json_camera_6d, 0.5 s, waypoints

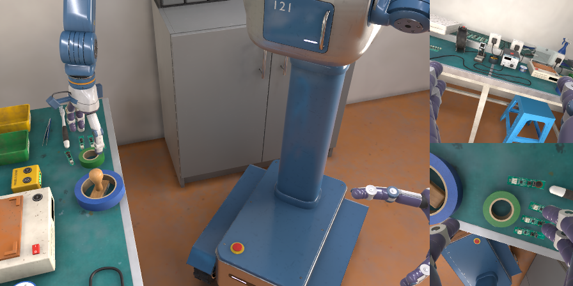R -316 -18 1075, -10 80 59, -63 -51 58, 96, tips 0 -58 146, 12 54 146, -12 56 147. L 259 138 661, -95 24 -20, -32 -77 56, 126, tips 0 75 145, 12 -74 147, -12 -74 147. Camera 759, 0 -77 -64
{"right": {"position": [-0.316, -0.018, 1.075], "rotation": [-0.769, 0.316, -0.556, -0.632, -0.511, 0.583], "gripper": 0.096, "thumb": [0.000, -0.058, 0.146], "index": [0.012, 0.054, 0.146], "middle": [-0.012, 0.056, 0.147]}, "left": {"position": [0.259, 0.138, 0.661], "rotation": [0.020, -0.591, -0.806, -0.317, -0.769, 0.555], "gripper": 0.126, "thumb": [0.000, 0.075, 0.145], "index": [0.012, -0.074, 0.147], "middle": [-0.012, -0.074, 0.147]}}

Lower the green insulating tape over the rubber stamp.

{"right": {"position": [-0.315, 0.011, 1.101], "rotation": [-0.772, 0.309, -0.555, -0.626, -0.521, 0.580], "gripper": 0.081, "thumb": [0.000, -0.055, 0.146], "index": [0.012, 0.046, 0.146], "middle": [-0.012, 0.046, 0.147]}, "left": {"position": [0.259, 0.139, 0.662], "rotation": [0.020, -0.591, -0.806, -0.318, -0.769, 0.555], "gripper": 0.126, "thumb": [0.000, 0.075, 0.145], "index": [0.012, -0.074, 0.147], "middle": [-0.012, -0.074, 0.147]}}
